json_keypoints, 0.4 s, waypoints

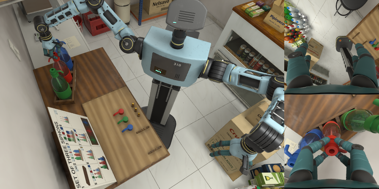R 172 -694 291, 1 -1 -100, 100 8 1, 9, tips 21 -11 129, 19 14 131, -19 12 130, -19 -11 130. L 465 346 444, 0 0 -100, 0 -100 0, 112, tips 19 66 131, 19 -66 131, -19 -66 131, -19 66 131. Base. Camera 780 47 1165, -52 -14 -84, -35 94 7
{"right": {"points": [171.4, -693.4, 410.9, 158.1, -695.4, 290.8, 186.7, -693.0, 291.0], "thumb": [20.9, -11.0, 129.4], "index": [18.6, 13.9, 130.6], "middle": [-18.6, 11.6, 130.2], "ring": [-18.6, -11.3, 130.5]}, "left": {"points": [465.5, 346.1, 564.4, 465.3, 280.2, 444.4, 465.2, 411.9, 444.4], "thumb": [18.6, 66.1, 131.0], "index": [18.6, -66.1, 131.0], "middle": [-18.6, -66.1, 131.0], "ring": [-18.6, 66.1, 131.0]}, "base": [0.0, 0.0, 0.000]}

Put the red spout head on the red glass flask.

{"right": {"points": [171.2, -692.8, 408.9, 162.8, -689.3, 288.9, 180.9, -697.8, 289.0], "thumb": [17.9, 14.0, 114.4], "index": [18.6, -25.0, 102.7], "middle": [-18.6, -26.3, 102.2], "ring": [-18.6, 27.6, 101.5]}, "left": {"points": [465.5, 345.9, 564.6, 465.3, 280.0, 444.6, 465.2, 411.7, 444.5]}, "base": [0.1, 0.0, 0.000]}
